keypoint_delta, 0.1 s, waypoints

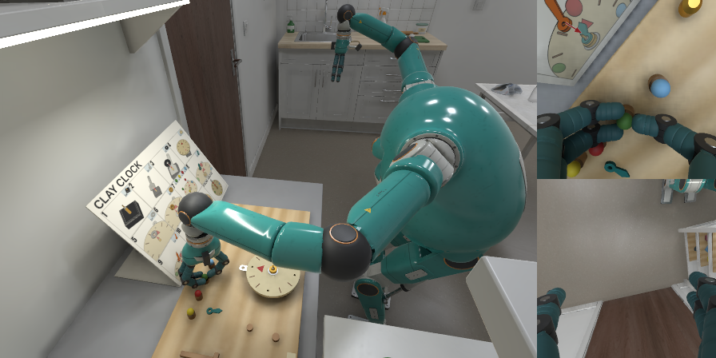R 312 382 1286, 0 100 0, -37 0 -93, 126, tips 0 -75 146, 12 74 147, -12 74 147. L -178 621 400, -8 100 -5, 87 9 48, 6, tips 0 13 129, 12 -10 130, -12 -10 130. Base. Camera 645, -2 61 80, 100 3 0

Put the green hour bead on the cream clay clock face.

R500500500 L500498500495499497505501503t500497499i500502499m500502499 B500500500
